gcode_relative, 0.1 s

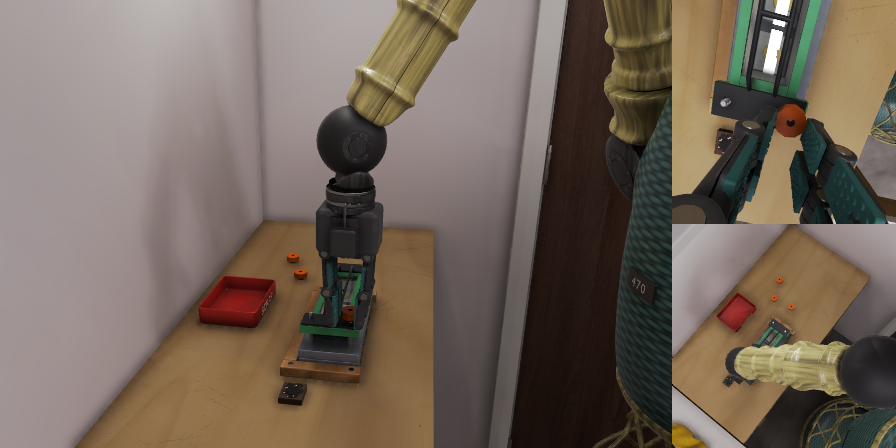R 574 -51 987, 0 1 -100, -97 26 0, 24. Camera 631 663 1364, -5 -94 -34, -100 5 1

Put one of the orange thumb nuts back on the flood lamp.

G91 G1 X2.7 Y-0.8 Z-0.2 A0.2 B0.1 C-6.5 S22.4
